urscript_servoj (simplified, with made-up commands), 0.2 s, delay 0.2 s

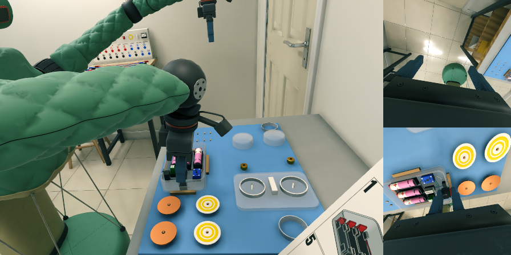R joints 123 55 -120 115 -68 85 56, 661 -282 64, -14 0 -99, -3 -100 0, 20. L joints 127 52 -109 97 113 -98 43, 763 338 259, 0 0 -100, 0 -100 0, 110. Torso joints 451. Base. Camera 737 -693 402, -9 87 -48, 99 4 -11
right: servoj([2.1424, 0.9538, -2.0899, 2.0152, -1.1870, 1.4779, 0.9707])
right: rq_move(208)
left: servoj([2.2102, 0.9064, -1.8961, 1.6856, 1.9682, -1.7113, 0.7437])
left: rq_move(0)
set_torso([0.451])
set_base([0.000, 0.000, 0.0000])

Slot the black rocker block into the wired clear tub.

right: servoj([2.1401, 0.9544, -2.0902, 2.0170, -1.1889, 1.4769, 0.9713])
right: rq_move(255)
set_base([0.000, 0.000, -0.0003])
